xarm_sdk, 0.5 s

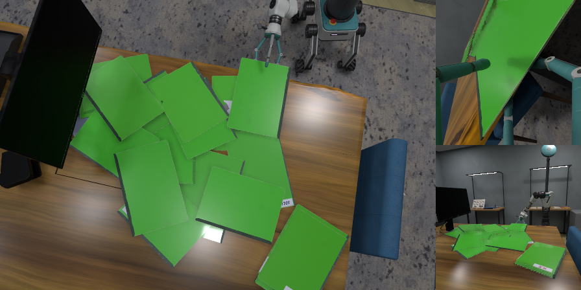R 581 -561 7, 93 -23 -29, -28 7 -96, 64, tips 0 -39 199, 33 19 200, -33 19 200. Base. Camera 1324 -822 1418, -25 1 -97, 3 100 1
arm.set_servo_cartesian([581.0, -560.9, 7.5, -107.0, 0.0, -103.6])
arm.set_gripper_position(311)
arm.move_thumb(0.0, -38.5, 199.5)
arm.move_index(33.1, 19.3, 199.7)
arm.move_middle(-33.4, 19.2, 199.5)
base.move(0.0, 0.0, 0.0)

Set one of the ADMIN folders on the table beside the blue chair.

arm.set_servo_cartesian([585.5, -561.9, 19.1, -107.1, 0.0, -103.7])
arm.set_gripper_position(313)
arm.move_thumb(0.0, -38.8, 199.5)
arm.move_index(33.4, 19.5, 199.7)
arm.move_middle(-33.2, 19.0, 199.9)
base.move(0.1, 0.0, 0.0)
